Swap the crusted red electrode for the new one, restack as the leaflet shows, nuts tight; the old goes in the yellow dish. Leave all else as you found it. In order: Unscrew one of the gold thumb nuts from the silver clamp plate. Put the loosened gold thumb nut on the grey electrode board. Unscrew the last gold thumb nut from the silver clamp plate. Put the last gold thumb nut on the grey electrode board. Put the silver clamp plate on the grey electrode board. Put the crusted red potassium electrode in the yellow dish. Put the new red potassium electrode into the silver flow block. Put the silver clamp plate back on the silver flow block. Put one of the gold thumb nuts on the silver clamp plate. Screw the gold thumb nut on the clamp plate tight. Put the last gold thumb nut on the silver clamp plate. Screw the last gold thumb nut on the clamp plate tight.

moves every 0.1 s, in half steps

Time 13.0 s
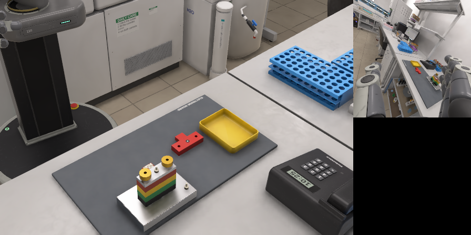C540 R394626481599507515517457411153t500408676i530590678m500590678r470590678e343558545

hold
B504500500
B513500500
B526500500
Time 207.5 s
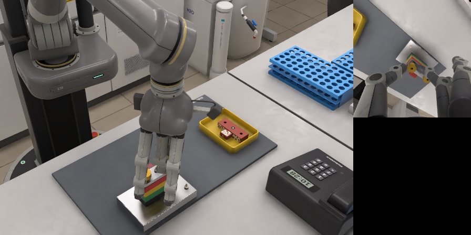C540 R493660408500600499485500401024t500474676i530606671m500522678r470603672e427583482

R500500500500404500500m500503499
R500500500500402500500i500506496m500503500r500506496
R498500500500402500500i500512492m500503500r500513491
R498500500500400500500t500499500i500513491r500516489
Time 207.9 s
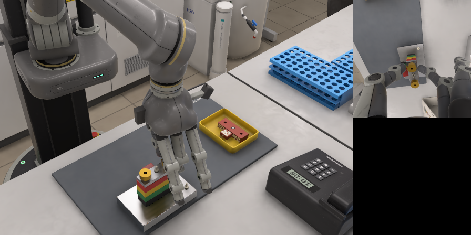C540 R493660408501600500556499417029t500472676i530611668m500525678r470609669e425584480

R500500500498400502500t500502500i500513489m500498500r500516488e487508485
R500500500498402502500t500505500m500496500
R500500500500404500500i500506495m500496500
R500500500500412500500t500505500m500496500
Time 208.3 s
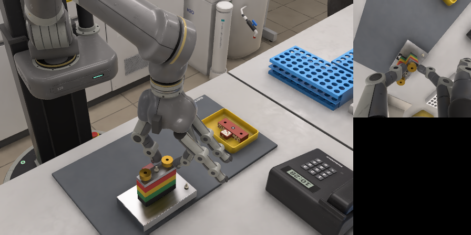C540 R493660408501600499598499478024t500476676i530620661m500523678r470624657e422585478

R500500500500424502500t500501499m500497499r500500499
R500500500500468500500t500506498i500501499m500491497r500496504
R500500500500524500500t500510496i500495504m500483493r500493506
R500500500500566500500t500513496i500492507m500481493r500492506
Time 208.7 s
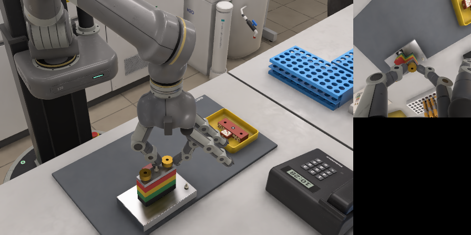C540 R493661408501600500600500501020t500477675i530620661m500521677r470622659e422586477

R500500500500588500500t500512496i500491507m500481493r500491507
R500498500500596500500i500494505r500494505
R500498500500598500500i500495504r500497502e507496505
R500498500500600498500
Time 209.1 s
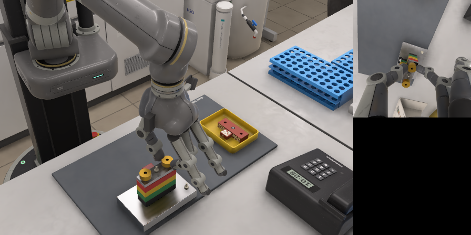C540 R493661408500600499577500436019t500478675i530611668m500520677r470610669e424585479

R500500500500600498500
R500498500500598500500i500499501r500496502
R500498500502598500500
R500500500500598498500t500511496m500484494r500495503
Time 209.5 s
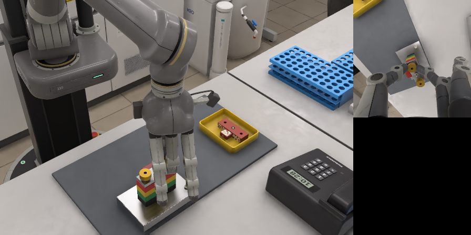C540 R493661408500600500512500401019t500478675i530609670m500520677r470606671e427584481

R500498500500586500500t500508497m500487495r500494503
R500498500500568500500t500506498m500490497r500495502
R500500500500522500500t500503499i500501500m500496499r500499500
R498498500500468500500t500500499m500500499r500505498
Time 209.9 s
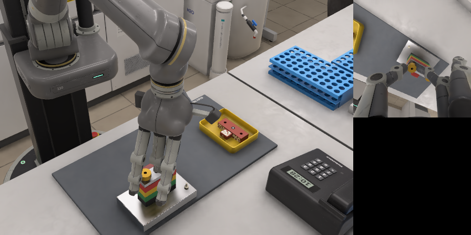C540 R493660408500600500467500406021t500477675i530607671m500521678r470600674e429583483

R500500500500428500500t500498500m500501500r500505498e485504489
R498500500500410500500t500497500m500502500
R498500500500404500500t500497500m500503500
R502500500500400500500t500497500
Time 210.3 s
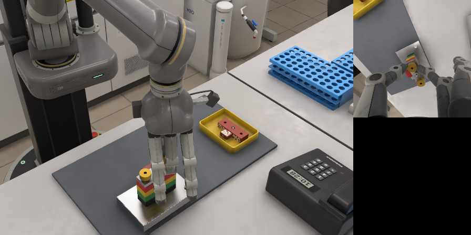C540 R493660408501600500528500404025t500474675i530607670m500523678r470605672e426584481

R500500500500400500500i500506496m500502500r500507495
R500500500500402500500t500498500i500512492m500502500r500511492
R500500500498402500500t500504501i500516487m500496501r500518486
R500500500498402500500m500496501e487508487
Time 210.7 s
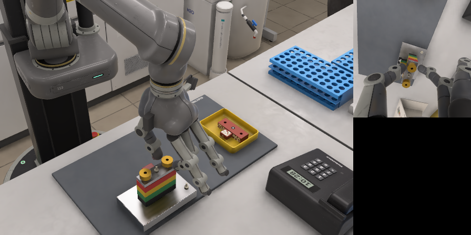C540 R493660408501600500587499451028t500473676i530618663m500524678r470616664e424585479

R498500500500404502500t500504500
R498500498500416502500t500501499m500498499
R500500500500438500500t500505498i500503497m500491497r500498502
R502500502500488500500t500510496i500499500m500484493r500493506
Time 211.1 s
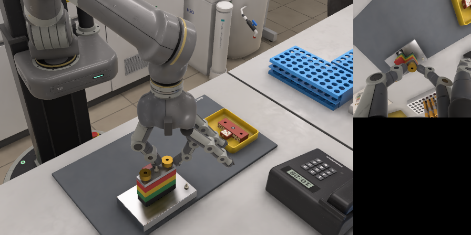C540 R493660408501600500599499511021t500476675i530619662m500521678r470624658e421586477

R500500500500540500500t500512495i500496503m500481492
R500498500500574500500t500511496i500495504r500492506
R500498500500592500500t500512496i500496503m500482493r500492506e507494507
R500498500500598500500i500497502r500492506
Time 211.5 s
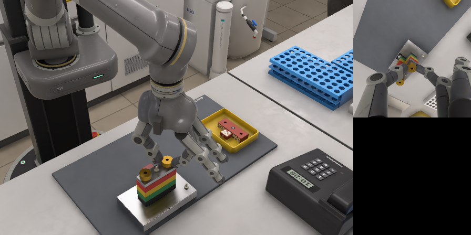C540 R493661408500600499593500464018t500478675i530611668m500519677r470614665e423585478

R500498500500600500500r500492505
R500498502500600500500i500498501r500492505
R500498500500600498500i500497502r500492505
R498498498500600498500i500497502r500492505
